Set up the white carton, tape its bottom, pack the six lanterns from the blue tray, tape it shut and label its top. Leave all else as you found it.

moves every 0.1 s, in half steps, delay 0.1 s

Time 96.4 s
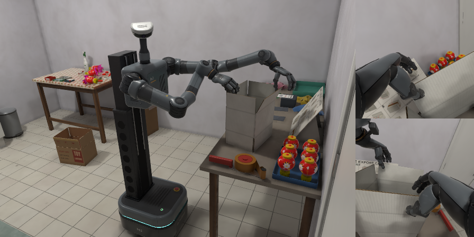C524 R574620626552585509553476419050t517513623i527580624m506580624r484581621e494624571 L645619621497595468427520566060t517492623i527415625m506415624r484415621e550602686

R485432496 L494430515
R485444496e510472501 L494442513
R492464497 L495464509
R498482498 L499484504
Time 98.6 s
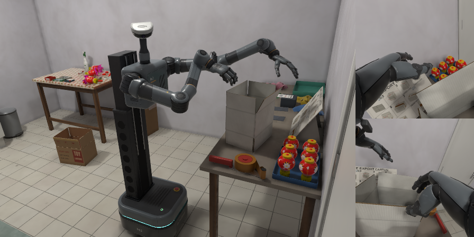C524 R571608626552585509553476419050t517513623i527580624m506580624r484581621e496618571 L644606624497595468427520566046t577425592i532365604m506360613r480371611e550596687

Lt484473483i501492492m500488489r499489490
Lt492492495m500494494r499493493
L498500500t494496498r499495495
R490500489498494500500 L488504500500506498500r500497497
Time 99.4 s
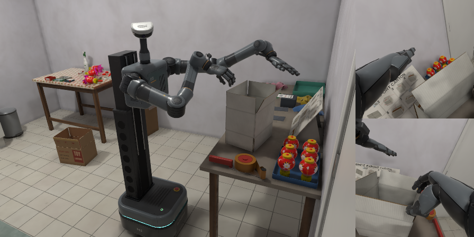C524 R562609617548586514570471435050t517514623i527580624m506580624r484581621e487623557 L634609625496595469444524579028t559397574i533357596m506347602r478356597e550605696

R415504407480436505500e368528379 L398530506500564486500
R412504405481434507500 L396532506500566486500
R413506407481434507500 L396534508500568486500
R418504414480436505500e370550467 L404532509498564488500e490530528
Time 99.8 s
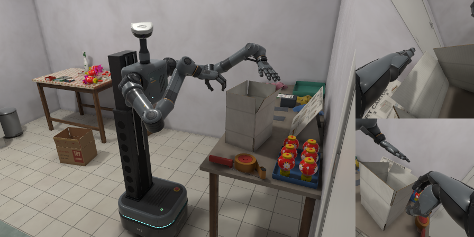C524 R543610597536591522592468479050t517514623i527580624m506580624r484581621e456629535 L612616627494596472490528596028t559397574i533357596m506347602r478356597e548616705

R422504418480440505500e413582514 L412528508498558488500
R422506414482440504500e430568522 L426524508501548490500
R419506410481436507500e438534506 L448518505501534494500
R417506406481434507500e453512498 L468512502500522498500
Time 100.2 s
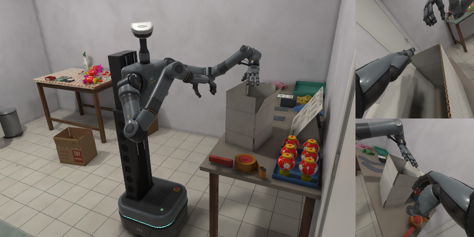C524 R526611579524595521592470527050t517514623i527580624m506580624r484581621e439641537 L597622629493596474526527593028t559397574i533357596m506347602r478356597e546621709

R417504406481434507500
R419506410481436507500e457470478
R420504414481438507500e439442464
R431502427485448506500e443436465
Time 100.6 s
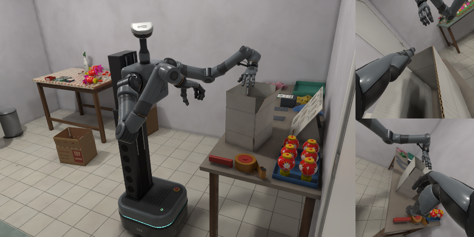C524 R508613560513598515569480570050t517514623i527580624m506580624r484581621e428636533 L595622628492596474530527591028t559397574i533357596m506347602r478356597e546621709

R451500448491462505500e458446475
R472502470495478505500e474462485
R490500487e491484495
R499500496
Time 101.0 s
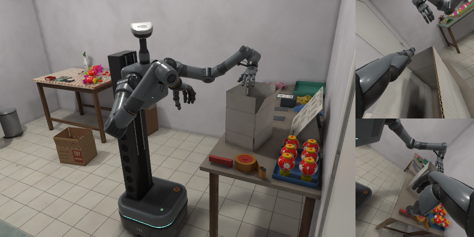C524 R501613552508599512555485582050t517514623i527580624m506580624r484581621e421629529 L595622628492596474530527591028t559397574i533357596m506347602r478356597e546621709

hold
hold
Lt502504502
hold
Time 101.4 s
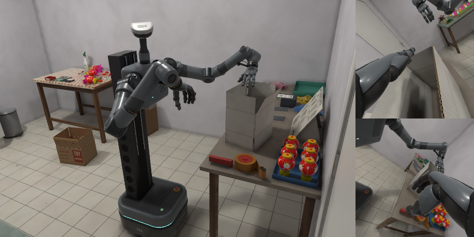C524 R501613552508599512556486582050t517514623i527580624m506580624r484581621e422629529 L595622628492596474530527591029t559398575i533357596m506347602r478356597e546621709

Lt502504502
Lt501505502
Lt501506502
Lt501506502
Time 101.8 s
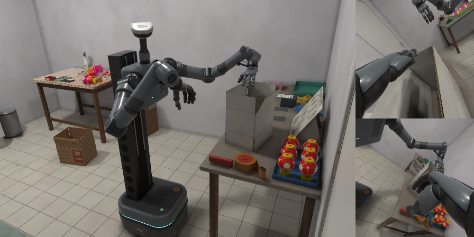C524 R501613552508599512556486582050t517514623i527580624m506580624r484581621e422629529 L595622628492596474530527591035t560404577i533357596m506347602r478356597e546621709

Lt500506501
Lt500507501
Lt499507501
Lt498505501
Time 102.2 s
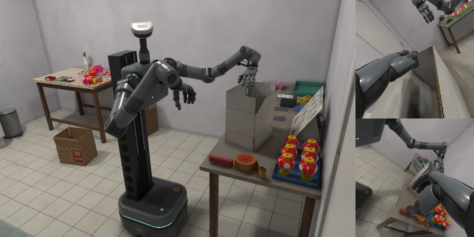C524 R501613552508599512556486582050t517514623i527580624m506580624r484581621e422629529 L595622628492596474530527591043t559412579i533357596m506347602r478356597e546621709

Lt497503501
Lt494502499
Lt495502500 B500500501
Lt496502500 B500500508
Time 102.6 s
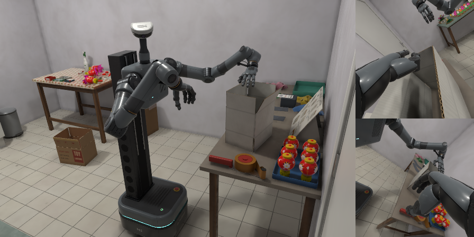C524 R501613552508599512556486582050t517514623i527580624m506580624r484581621e422629529 L595622628492596474530527591046t554415579i533357596m506347602r478356597e546621709

Lt497501502 B500500521
R500500502 L500500502 B500500538
R503500506 L501500506t498501502 B500500553
L501500508500500500500t497501502 B500500563
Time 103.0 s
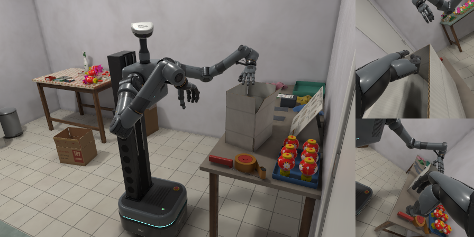C524 R510613559507599513548485587050t517514623i527580624m506580624r484581621e434629529 L597622644494596474521527594047t551416581i533357596m506347602r478356597e540621720

R503498504498498500500 B500500569
Lt497501502 B500500573
Lt497501502 B500500574
B500500571
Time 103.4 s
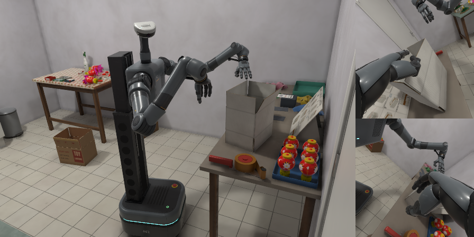C524 R529613577504599513527486595050t517514623i527580624m506580624r484581621e461629531 L595622679500596473501527596049t547418583i533357596m506347602r478356597e524621741

Lt497500502 B500500564
Lt497500502 B500500554
Lt497500501 B500500541
L499500496t497500501 B500500526
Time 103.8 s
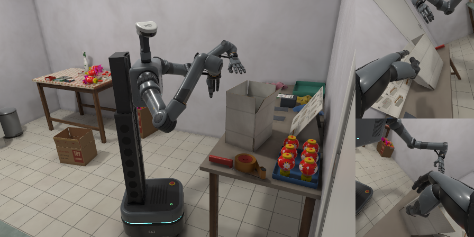C524 R541613595502599513511486598050t517514623i527580624m506580624r484581621e481629538 L589622706504596473484527595049t543418586i533357596m506347602r478356597e508621754

R497500496 Lt497500501
R497500494 L501500494t497501501 B507500497
Lt497501501 B521500485
Lt497500501 B536499475
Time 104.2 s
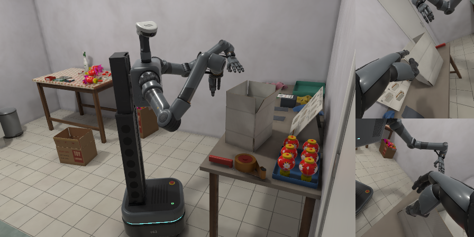C524 R542612595502599514511486598050t517514623i527580624m506580624r484581621e485629538 L591621706505596473484527595050t539418587i533357596m506347602r478356597e512621755

R514506498500502502500 L514508498t497500501 B547499467
Lt497500500 B554498464
Lt497500500 B556498463
Lt497500500 B552498465
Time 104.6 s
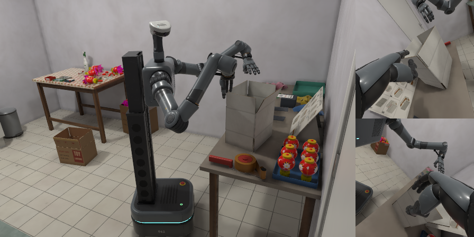C524 R560613583503599513522486597050t517514623i527580624m506580624r484581621e494629533 L620622689502596473494527596049t535418587i533357596m506347602r478356597e544621746

Lt497500501 B543499473
L494496501t497500502 B530499482
R495498505 L493496505t497500503 B515500492
R493496505 Lt496500503
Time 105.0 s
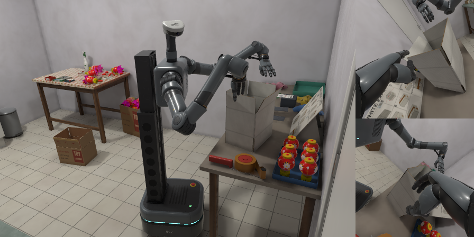C524 R569613575503599513528486595050t517514623i527580624m506580624r484581621e500629530 L636623677499596473500527596049t532418590i533357596m506347602r478356597e563621739

Lt496500503
Lt497500503
Lt499500503
hold
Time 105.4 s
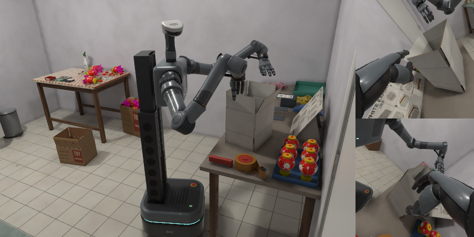C524 R568613576504599513527486595050t517514623i527580624m506580624r484581621e500629530 L634622678500596473500527596050t528418593i533357596m506347602r478356597e562621739

Lt500500501
hold
hold
hold
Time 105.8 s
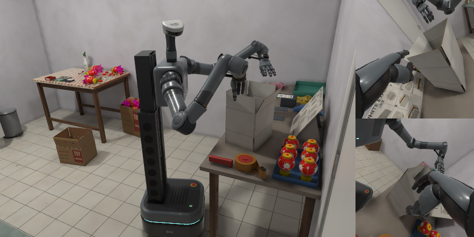C524 R568613576504599513527486595050t517514623i527580624m506580624r484581621e500629530 L634622678500596473500527596050t528418594i533357596m506347602r478356597e562621739

R501506506e494498497 L499506506
R498512512500498500500e485494494 L498512512
R496514517e483492494 L494514517498498500500
R496514517e485494496 L494514515
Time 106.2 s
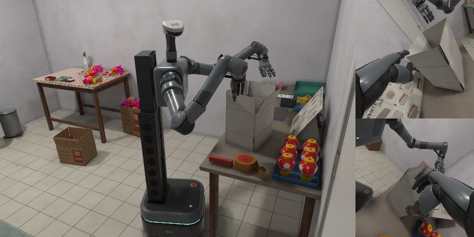C524 R568615578504599513527486595050t517514623i527580624m506580624r484581621e498627529 L634624680500596472499528596050t528418594i533357596m506347602r478356597e561622741

R496522517502500500500e486506500 L497526505
R500534516504500499500e484518504 L502538488
R504548526506502499500 L504554473
R507556535504504499500 L501562464500502500500
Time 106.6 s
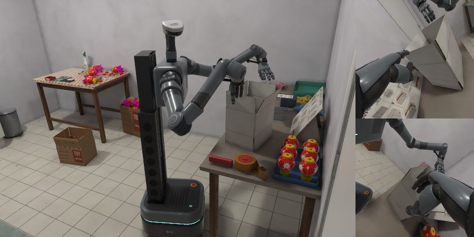C524 R568622583504599515527484595050t517514623i527580624m506580624r484581621e495631530 L634632678500596472499528596050t528418594i533357596m506347602r478356597e559626741

R516544544502506500500 L492550457500506500500
R525524551498506498500 L484528454500510500500
R536508554496508501500 L477512453500514500500
R541504551492510501500 L471508453500516500500i500500499
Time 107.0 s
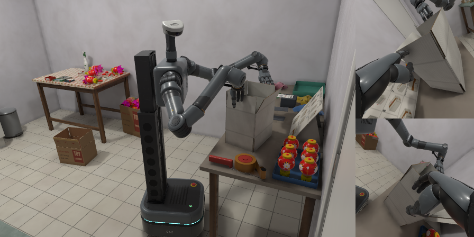C524 R573628593504599514532485594050t517514623i527580624m506580624r485578620e498632531 L631639669498596472505528596050t528418594i533357596m506347602r478356597e560630737

R548508544490514503500r500503501 L468512456498516500500i500498497
R552516539486516504500r500505501 L466516460496518501500
R555530535486522504500 L467516466496518501500
R552542527488526504500r499506501 L472516476498516500500
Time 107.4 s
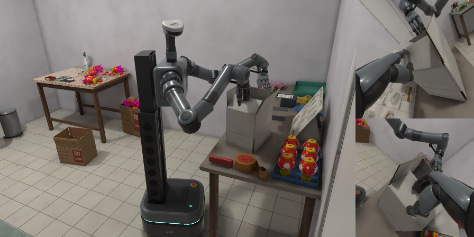C524 R584632601502600504544495590049t517514623i527580624m506579624r485578621e510627532 L624642661494595470516531594050t528418594i534356594m506347602r478356597e560633734

R543546518492526503500r500506501 L478514485500514498500i500501501
R532542512494524503500r500503500 L485510490502512498500i499504505
R521536505496520503500i500503501m500504501r500501500 L489508493502510500500i499505507
R512538502498514502500i501507502m500506502 L497508496502508500500m500502502
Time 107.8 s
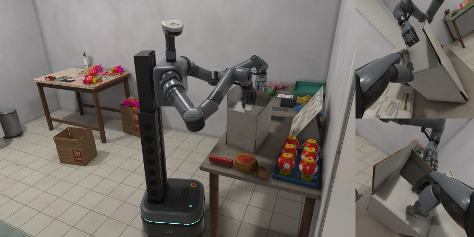C524 R590636604502600501559498581043t517514623i526572623m506574623r484582621e514627534 L620643659493595469523532592050t528418594i533357596m506346601r478356597e560634733

Ri501510503m500509503r500498500 L504510497i499505506
R508534497i501513503m500510503 Li500501501m500502502
R506532497i501515503m500511503 Li500497496
R506532497495500507500i502517502m500512503 L504510501
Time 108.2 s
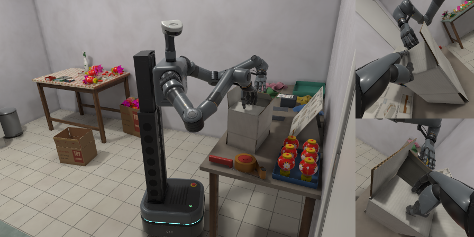C524 R591637605503600502561496579043t517514623i526571623m506575623r484581621e513627533 L620643658492595468524533591049t528418594i533357596m506348602r478356597e560634732

R506534499i502519502m500512503 Li500497496m500501501
R506524499i501515500m500508502 Li500498497m500501502
Ri500499500m500500501 Li500501501m500503504
R497504496i499492500m500495499 L498500498i500503503m500504505
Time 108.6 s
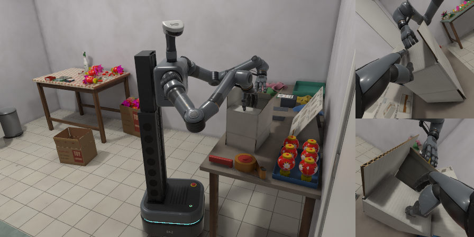C524 R592640605500600500561500579060t518512623i527589625m506587626r484581621e514628534 L621644659492595469525532591052t528418594i534354593m506346600r478356597e560634733

Rt499503500i499491499m500493498 Li500503504m500506507
Rt499507500i500501500m500498498r500501500 L502504498m500507507
Rt499509500i500502500m500499499 L500506498m500505506
Rt500510499i500500501m500498499r500500499 L495504495504498501500m500503503
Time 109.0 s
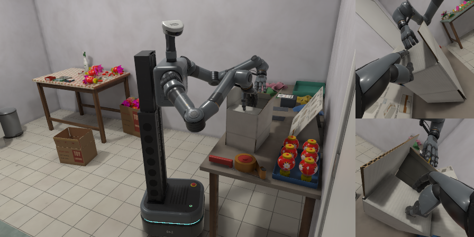C524 R591640605500600500561500579055t518513623i527585625m506584624r484581621e514627534 L620643658492595468525532591049t528418594i533357596m506348603r478356597e560634733

Ri500497500m500497500r500499500 L487506492504494501500m500502501
Rt500508499 L480506489502492500500m500497496
Rt500509499i500497499m500497500r500499500 L472506484m500496494
Ri500497500 L463508477500510500500m500495494
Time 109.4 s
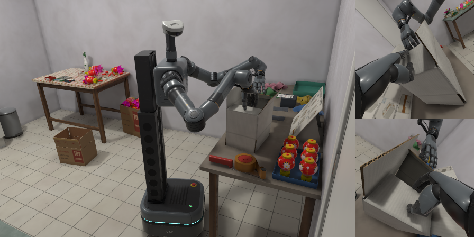C524 R592640605500600500561500579046t517520623i527582625m506582624r484580621e514628534 L617644656493595468520532592050t528418594i533357596m506346600r478356597e557637735

Ri500499500 L456512472498524502500i500500499
R499506494t500500501i500501500m500499500 L454516470496532503500i500500499m500501502
R499506496t500501501i500499500m500496500r500498500 L453518466496534503500t500501502i500501500
Rt499495501m500497500r500501500 L450522456494536503500t499503505i500500501m500503504
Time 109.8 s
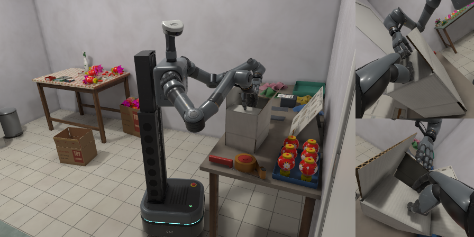C524 R591640605500600500561500579042t518523623i527582625m506581624r485579621e513627534 L607646650485593467538536585049t528417592i533357595m506345599r478356597e557639731

Rt499489501m500499500 L448528447494534503500
Rt499488500 L449532440494532503500t498504506
Rt498487500 L465526454496522503500t498505507
Rt498488500 Lt498505507i500499499
